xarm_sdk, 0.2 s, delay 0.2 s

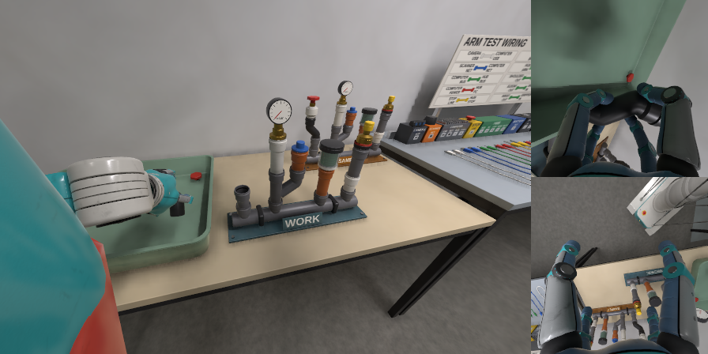R 486 -99 459, 0 0 -100, 0 100 0, 126, tips 0 -73 123, 72 0 123, 0 72 123, -72 0 123. L 225 451 148, 40 69 -60, -63 68 37, 66, tips 0 40 123, 20 0 122, 0 -40 122, -17 0 122. Base. Head 43 33. Camera 141 61 405, 61 57 -55, 68 -73 0
right.set_servo_cartesian([486.3, -99.1, 459.0, -180.0, -0.1, -180.0])
right.set_gripper_position(850)
right.move_thumb(0.0, -72.6, 123.2)
right.move_index(72.4, 0.0, 123.3)
right.move_middle(0.0, 72.4, 123.3)
right.move_ring(-72.4, 0.0, 123.3)
left.set_servo_cartesian([224.9, 451.3, 148.3, 148.5, 44.9, -160.8])
left.set_gripper_position(446)
left.move_thumb(0.0, 39.9, 122.7)
left.move_index(20.1, 0.0, 122.5)
left.move_middle(0.0, -39.7, 122.4)
left.move_ring(-17.4, 0.0, 122.0)
base.move(0.0, 0.0, 0.0)
head.move(42.9, 33.2)

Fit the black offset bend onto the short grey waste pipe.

right.set_servo_cartesian([486.4, -99.1, 459.0, -180.0, -0.2, -180.0])
right.move_thumb(0.0, -72.5, 123.2)
right.move_index(72.3, 0.0, 123.3)
right.move_middle(0.0, 72.3, 123.3)
right.move_ring(-72.3, 0.0, 123.3)
left.set_servo_cartesian([272.5, 416.4, 191.8, 129.3, 58.9, -177.0])
left.set_gripper_position(347)
left.move_thumb(0.0, 15.6, 115.2)
left.move_index(-12.5, 0.0, 100.1)
left.move_middle(0.0, -4.6, 109.0)
left.move_ring(13.5, 0.0, 101.0)
base.move(0.0, 0.1, 0.0)
